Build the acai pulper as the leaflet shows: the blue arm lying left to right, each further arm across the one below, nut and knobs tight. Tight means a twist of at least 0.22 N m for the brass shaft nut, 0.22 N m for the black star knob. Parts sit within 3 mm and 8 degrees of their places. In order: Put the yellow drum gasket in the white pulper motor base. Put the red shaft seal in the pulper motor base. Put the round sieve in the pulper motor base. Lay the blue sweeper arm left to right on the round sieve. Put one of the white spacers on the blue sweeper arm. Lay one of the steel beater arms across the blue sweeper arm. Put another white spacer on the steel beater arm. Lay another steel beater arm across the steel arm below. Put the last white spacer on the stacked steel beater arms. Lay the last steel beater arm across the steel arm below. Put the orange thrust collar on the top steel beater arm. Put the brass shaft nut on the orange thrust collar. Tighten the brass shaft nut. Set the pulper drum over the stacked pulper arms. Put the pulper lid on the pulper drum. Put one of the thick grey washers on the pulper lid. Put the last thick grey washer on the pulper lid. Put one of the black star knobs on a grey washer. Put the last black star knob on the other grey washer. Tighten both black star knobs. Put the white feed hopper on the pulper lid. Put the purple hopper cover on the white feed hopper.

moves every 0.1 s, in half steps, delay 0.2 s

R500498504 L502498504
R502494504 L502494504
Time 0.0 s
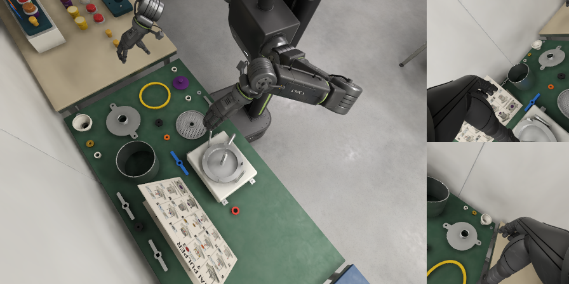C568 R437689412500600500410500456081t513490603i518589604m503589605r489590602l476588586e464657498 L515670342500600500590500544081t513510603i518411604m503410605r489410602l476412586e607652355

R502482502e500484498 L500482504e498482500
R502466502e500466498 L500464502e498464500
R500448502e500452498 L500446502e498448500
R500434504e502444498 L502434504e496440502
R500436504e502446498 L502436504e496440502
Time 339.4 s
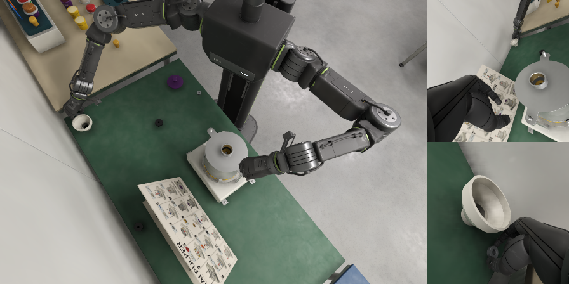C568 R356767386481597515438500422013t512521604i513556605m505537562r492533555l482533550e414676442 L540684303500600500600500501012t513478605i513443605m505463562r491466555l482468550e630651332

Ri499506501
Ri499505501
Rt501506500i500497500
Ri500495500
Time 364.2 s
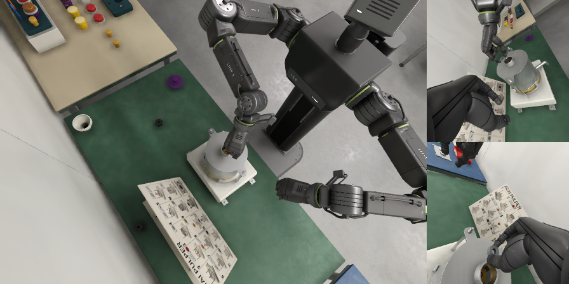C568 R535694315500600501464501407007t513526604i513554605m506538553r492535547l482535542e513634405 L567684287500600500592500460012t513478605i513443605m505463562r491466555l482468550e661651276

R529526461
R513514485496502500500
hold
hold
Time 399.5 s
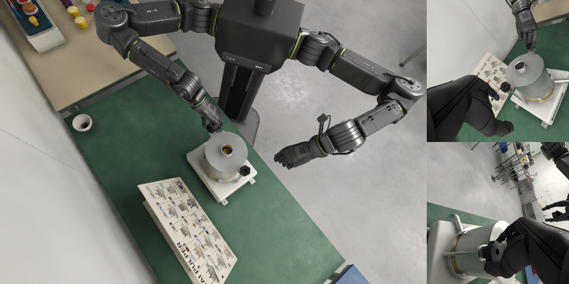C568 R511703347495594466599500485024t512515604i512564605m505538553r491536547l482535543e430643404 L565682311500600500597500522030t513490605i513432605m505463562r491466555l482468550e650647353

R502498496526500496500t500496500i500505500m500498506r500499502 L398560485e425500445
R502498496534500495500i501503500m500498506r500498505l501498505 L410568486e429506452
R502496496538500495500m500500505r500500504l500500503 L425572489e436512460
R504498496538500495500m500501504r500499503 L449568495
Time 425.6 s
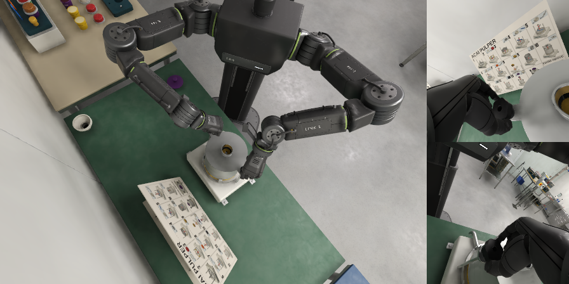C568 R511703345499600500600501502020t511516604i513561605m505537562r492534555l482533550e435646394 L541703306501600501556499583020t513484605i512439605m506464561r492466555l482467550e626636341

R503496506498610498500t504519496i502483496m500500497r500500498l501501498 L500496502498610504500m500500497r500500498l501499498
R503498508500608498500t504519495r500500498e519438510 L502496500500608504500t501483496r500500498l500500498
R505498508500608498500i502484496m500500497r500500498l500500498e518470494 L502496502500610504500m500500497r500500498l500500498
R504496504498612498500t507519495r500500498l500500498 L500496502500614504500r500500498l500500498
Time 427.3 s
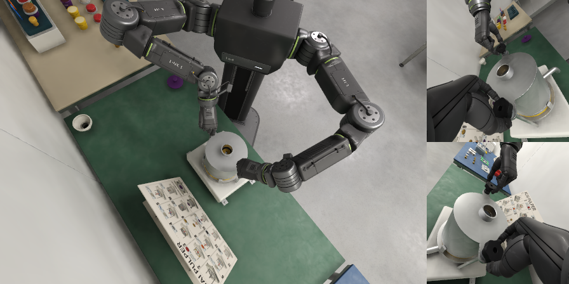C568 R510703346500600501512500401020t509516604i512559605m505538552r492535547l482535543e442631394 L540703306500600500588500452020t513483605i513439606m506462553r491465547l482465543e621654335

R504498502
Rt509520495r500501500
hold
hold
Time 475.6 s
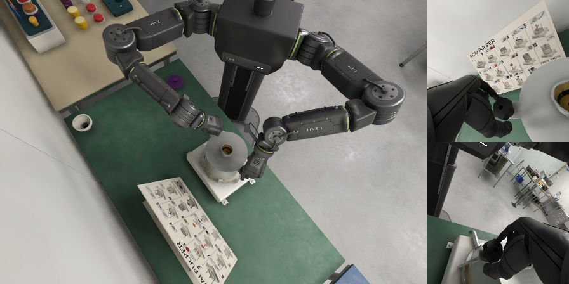C568 R511704346499600500597501524027t513512604i512566605m505536562r491534554l482533549e437651391 L542704306500600502536499593027t512488604i513433605m505464560r492466553l482467547e623635340

L500498504l501501502
hold
hold
hold
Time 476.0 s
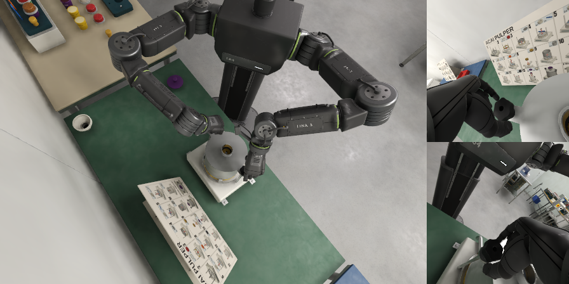C568 R511704346500600500589499545027t513512604i512566605m505536562r491534555l482533550e441653386 L541703306499600500515500599027t512488604i513433605m505464562r492466556l482467550e617634338

hold
hold
L496500502
hold
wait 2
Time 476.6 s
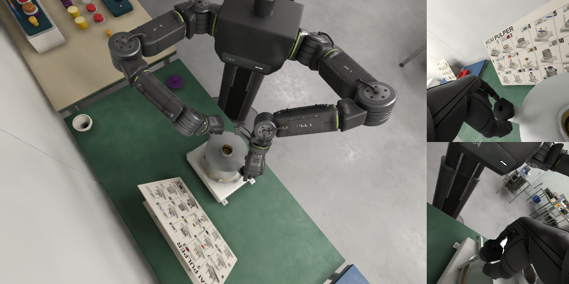C568 R511704346500600500589500545027t513512604i512566605m505536562r491534555l482533550e441652386 L541703306500600500515500599027t512488604i513433605m505464562r492466556l482467550e617634338

hold
R500498504500506500500t500504500i500497500 L500500502500506500500t501497500i500503500
R500498504500512500500t500505500i500495500e495492507 L500498502500512500500t501495500i500505500
R500500502498524500500t500505500 L500498502500524500500
R500500502498538500500t500505500i500495500 L500498502500538500500t500501500i500504500
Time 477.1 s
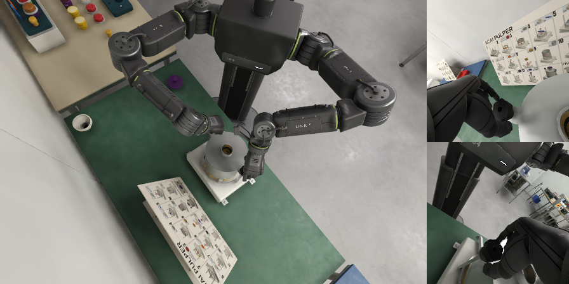C568 R511704346500600501590500544026t513512605i512566605m505536562r491534555l482533550e441652386 L541704306500600500515500599026t512487604i513433605m505464562r492466556l482467550e617635338

R500500502500566502500t500501500i500499500 L502500502500566500500t500501500i500504500
R500498502500592500500t501511498i501489498m500500499r500500499l500500499e466468549 L502500502500590500500t499499500i500500501e558514517
R500498502500608500500t503521494i503479494m500500497r500500498l501500498 L502500504500608500500t500488499i501510499m500500499r500500499l500500499
R500498504498614500500t504528491i504473491 L502498504500614502500t502478495i503520495m500500497r500500497l500500498
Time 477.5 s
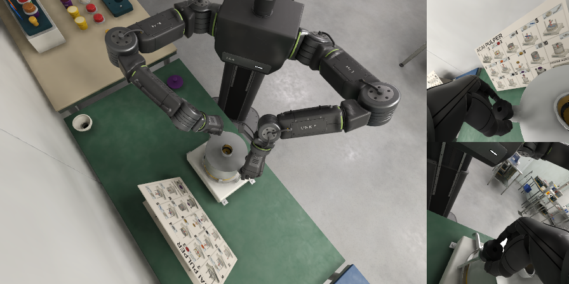C568 R511704346499600500597501524021t512516605i512562605m505536562r491534555l482533550e438651390 L541704306500600501536499593023t513487604i512438605m505464562r492466556l482467550e621636339

R502498504498614500500m500500497r500500498l501500498e501414538 L500496502498614504500t502472492i504527491
R503498506498610498500t506528491i503474490m500500497r500500498l501500498e514414527 L500496500498610504500t502475492i504527490m500500497l501500498
R505496508498610498500t507528491r500500498e517442511 L500496500498610504500t502473491i504530489m500500497r500500498l501500498
R505498508498612498500t509529490i503475491m500500497r500500498l500500498 L500496502500614504500r500500498
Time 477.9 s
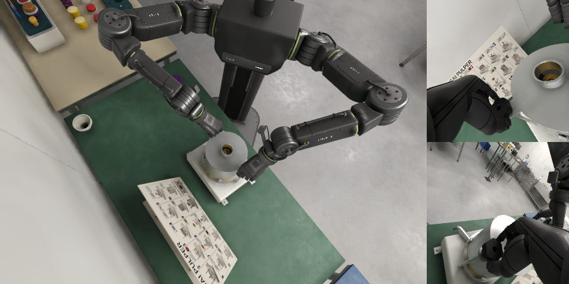C568 R511704345498600501592502460017t509518604i514559605m505536559r491533553l482533548e435640398 L541704306502600501585498553018t513482604i513438605m505464560r492466553l482467548e629639341

R504496504498616498500r500500498l500500498 L500494502500618504500m500500497r500500498l500500498
R506496503496614498500 L500494504500616504500t503473491r500500498l500500498e441550469
R508494503496586500500t513528491i499474490m500500498r500501498l500501498 L503494506500588504500
R510494503496550500500t516527491r500501498 L503494506500550502500t506472491m500500498r499500498l500500498
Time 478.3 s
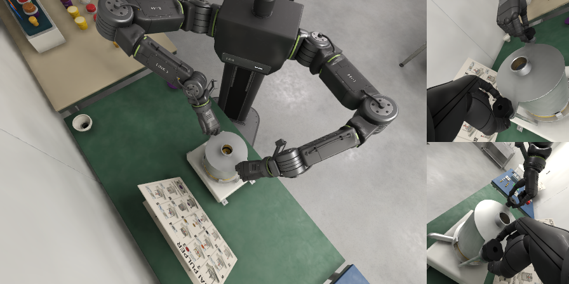C568 R510704346500600502541502409016t505519603i519559605m505536556r492533550l482533545e438633397 L541704306501600500598499481018t511482604i518439606m505464556r492466551l483467546e625652336

Rt518528491i495474489m500501498
Rt520528490i493475488r500501499l500501499
Rt522529490i493474488m500501499r500501499 Lt506471490m500499499r500499499l500499499
Rt522529489i496474488
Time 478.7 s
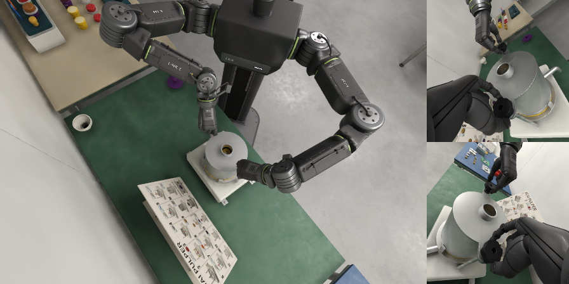C568 R510704345501600500511500401015t503519603i524556605m505537554r492534548l482534544e441633394 L540704306500600500588500453018t512483605i518440606m505464554r492467549l482467544e621654335

R504498504i500477491r500501499 Lt508471490m500499499r500499499
Rt515532489i503479493
hold
Rt507530489
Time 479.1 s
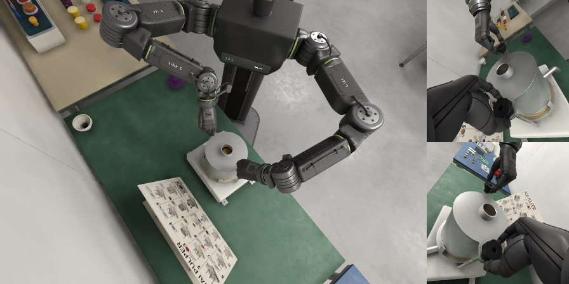C568 R509704346500600500511500401019t516516605i512557605m505538553r492535547l482535543e441633394 L540704306500600500588500452019t512483605i518440606m505462553r492466548l482466543e621654335

hold
Rt504524493i503482494 Lt508476493i498523492r500499499l500499500
R514496501500496500500t502509498i501493498 L507496505500496500500t503491498i498509498
R516496501500492500500t500499500i500501500 L507496505500492500500t500501500i501500500r500501500l500501500
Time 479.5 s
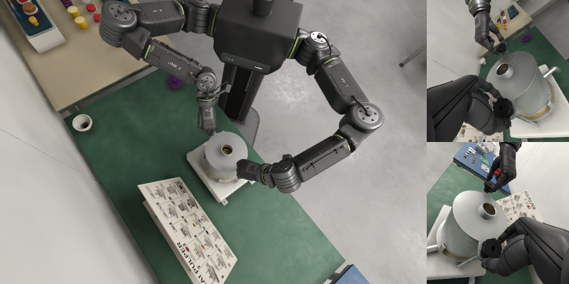C568 R509704346500600500511500401019t518517605i512558605m505538553r492536547l482535543e441633394 L540704306500600500588500452019t512483605i518440606m505462553r492466548l482466543e621654335

R516496501498480500500t501499500i500501500 L506496503500480500500t499501500i502499500r500501501l500501500
R512498501498466502500t503499500i500501500 L504496504500466500500t500501500i502499500
R504500502500438502500t502499500i500501500 L504498502500438500500t500502500i501499500
R500500502502410502500t501496500i500505500m500500501r500500501l500500501e477498534 L500500502500410500500t500505500i500497500m500500501l500500501e544464522
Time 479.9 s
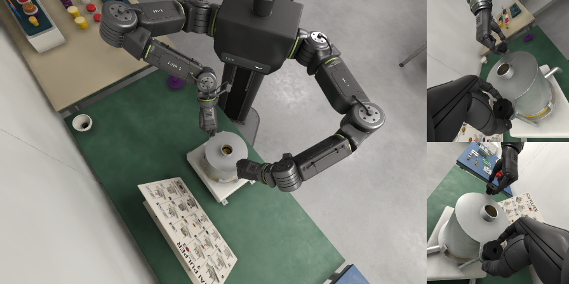C568 R511704346501600500516500401023t516513605i512560605m505538553r492536547l482535543e441633394 L541704306500600500590500456022t512485605i518438606m505462553r492466548l482466543e622654335

R498500500502394500500t497496500i500506500m500499504r500500503 L500500500500394500500i497495500m500501505r500500502l500500502
R498496500500392496500t496498500i501505500m500498506r500499503l500498504e480522518 L500498502498390500500t500502500i496495500m500502506r500499504l501501503
R500496498498390496500t496501500i501502500m500499506r500498505l500499503 L500498504498390502500i496498500m500501506r500500504l501501505
R500496498500386496500t497502500m500500505r500499504l501498503 L501496506498388502500i497501499m500500505e493446513
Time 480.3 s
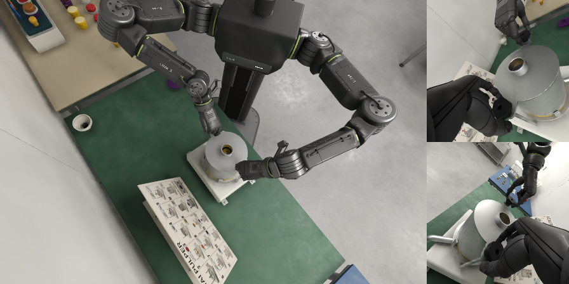C568 R512704346498600502558503419028t518510605i512564605m505537554r492535548l482535544e437633399 L541704306501600500600499500027t512488605i518434606m505463554r492466549l481466544e629649338

R500498500500382496500r500499504l501499503 L498496504500384502500i498502499r500500502
R502498502502380496500m500500502r500500502 L498496502498382502500r500500502
R502498502502380496500r500500502 L498496500498382500500l500500501
R502498504502382496500m500500501l500500501e546536432 L498496500496382500500m500500501r500500502l500500501e422474481
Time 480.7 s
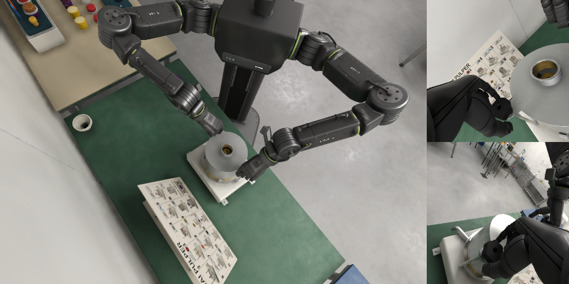C568 R511704346498600500596502471028t513511605i513567605m505536561r492534553l482533548e434643397 L541704307501600501579499562028t512489605i514433605m505464561r492466553l482467549e629639341

R502498504502408498500 L500496500496408500500e428470486
R502498504500446498500 L500496502496446498500
L502498502498478498500
hold
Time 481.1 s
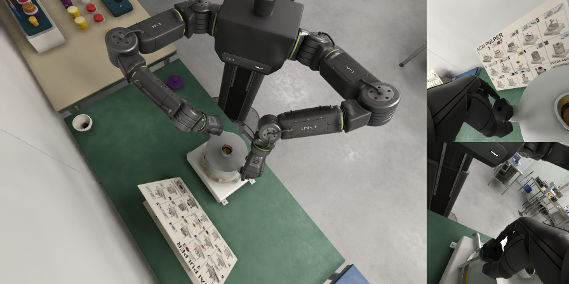C568 R511704346500600500593500536027t513512605i513567605m505536562r492534555l482532549e440651387 L541704306499600501524499597028t512489605i513433605m505464562r492466555l482467550e619635339

hold
hold
R500498502500506502500t500504500i500496500 L500498502500506500500t500496500i499503500
R500498502500514502500t500505500i500495500 L500498502500514500500t500495500i499505500
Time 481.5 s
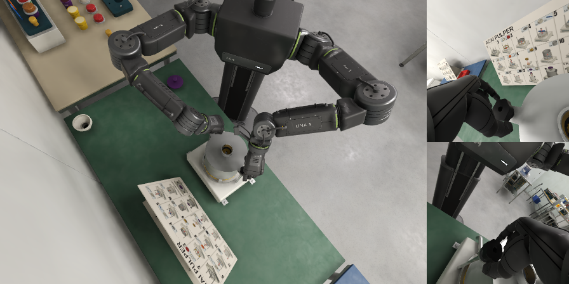C568 R511704346500600500589500545027t513512605i513567605m505536562r492534555l482532549e441651386 L541704306500600500514500599028t512489605i513433605m505464562r492466555l482467550e616633338

R500498502500524500500i500495500 L500498504500526500500
R500500502500538500500t500505500i500495500 L500498504500538500500t501500500i500505500
R500500502500564500500t500500499i500499500e473480537 L500500502500564500500t500501500i500504500
R500500502500590500500t501508499i501492499m500500499r500500499l500501500 L500500502500590500500t500494499i501506499e553514513
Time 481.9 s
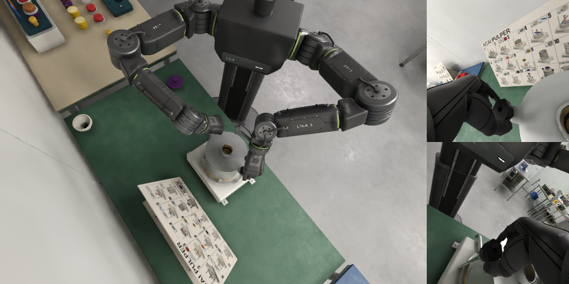C568 R511704346500600500593500537022t513515605i513562605m505536562r492534555l482532549e440651388 L541704306500600500524500597023t512486605i512437605m505464562r492466555l482467550e619634339

R500498504500608500500t503516496i502485496m500500497r500500497l500501498 L502500504500608500500t501482496i502515496m500500498r500500498l500500498
R500498504498614500500t503524494i503477493l501500498 L502498504500614502500t502473492i504524492m500500497l501500498
R500496504498612500500t505527492i503476491m500500497l501500498 L502496502500612502500t502473492i504527491r500500498
R501496506498606498500t506528491i503475491m500500497r500500498l501500498 L500496500500606504500t502474492i505529490m500500497r500500498l501500498
